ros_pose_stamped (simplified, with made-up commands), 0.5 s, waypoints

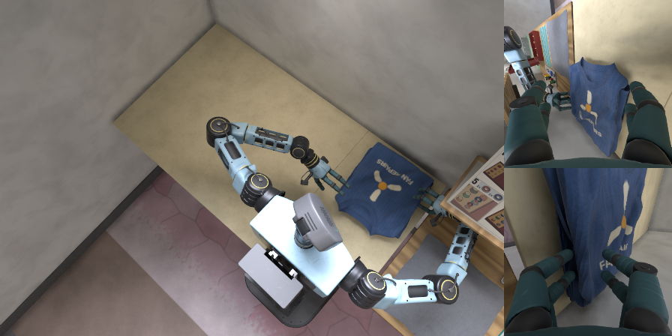R 541 -201 66, -1 76 -64, -1 64 76, 40, tips 18 -28 131, 19 28 131, -19 28 131, -19 -28 131. L 319 72 170, 3 -79 -61, -3 61 -79, 112, tips 19 66 131, 19 -66 131, -19 -66 131, -19 66 131. Base. Camera -130 -108 1700, 18 29 -94, 69 -72 -9
right_pose: {position: {x: 0.5412, y: -0.2008, z: 0.0662}, orientation: {x: 0.008, y: -0.907, z: -0.422, w: 0.002}}
right_gripper: {position: 0.0397}
right_thumb: {thumb_x: 0.0182, thumb_y: -0.0282, thumb_z: 0.1310}
right_index: {index_x: 0.0186, index_y: 0.0276, index_z: 0.1309}
right_middle: {middle_x: -0.0186, middle_y: 0.0277, middle_z: 0.1312}
right_ring: {ring_x: -0.0186, ring_y: -0.0279, ring_z: 0.1312}
left_pose: {position: {x: 0.3186, y: 0.0725, z: 0.1702}, orientation: {x: -0.023, y: 0.898, z: -0.439, w: 0.008}}
left_gripper: {position: 0.1117}
left_thumb: {thumb_x: 0.0186, thumb_y: 0.0661, thumb_z: 0.1311}
left_index: {index_x: 0.0186, index_y: -0.0662, index_z: 0.1311}
left_middle: {middle_x: -0.0186, middle_y: -0.0661, middle_z: 0.1312}
left_ring: {ring_x: -0.0186, ring_y: 0.0662, ring_z: 0.1311}
base: {forward: 0.0000, left: 0.0000, turn_left: 0.000}

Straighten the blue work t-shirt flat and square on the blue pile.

right_pose: {position: {x: 0.5403, y: -0.2195, z: 0.0792}, orientation: {x: 0.006, y: -0.892, z: -0.452, w: 0.001}}
right_gripper: {position: 0.0577}
right_thumb: {thumb_x: 0.0182, thumb_y: -0.0376, thumb_z: 0.1310}
right_index: {index_x: 0.0186, index_y: 0.0375, index_z: 0.1310}
right_middle: {middle_x: -0.0186, middle_y: 0.0375, middle_z: 0.1312}
right_ring: {ring_x: -0.0186, ring_y: -0.0379, ring_z: 0.1313}
left_pose: {position: {x: 0.3187, y: 0.0725, z: 0.1702}, orientation: {x: -0.023, y: 0.898, z: -0.439, w: 0.008}}
left_thumb: {thumb_x: 0.0189, thumb_y: 0.0654, thumb_z: 0.1309}
left_index: {index_x: 0.0186, index_y: -0.0656, index_z: 0.1312}
left_middle: {middle_x: -0.0186, middle_y: -0.0656, middle_z: 0.1313}
left_ring: {ring_x: -0.0186, ring_y: 0.0659, ring_z: 0.1309}
base: {forward: -0.0001, left: 0.0000, turn_left: 0.000}
